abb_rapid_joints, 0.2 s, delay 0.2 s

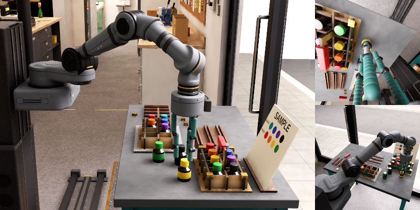R joints 28 10 52 68 -20 71 -28, 565 -360 92, -1 1 -100, -50 -87 0, 40. Torso joints 807. Base. Camera 442 -1533 620, 3 95 -30, 100 -2 2
MoveAbsJ [28.0,10.2,52.3,67.5,-19.6,71.5,-28.1], vmax, fine, tool0;
g_MoveTo 40.0;
Set_torso [807.5];
Set_base [0.0,0.0,0.0];

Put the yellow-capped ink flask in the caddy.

MoveAbsJ [27.2,11.0,54.6,69.2,-18.3,66.3,-26.1], vmax, fine, tool0;
g_MoveTo 22.0;
Set_base [0.0,0.1,0.0];
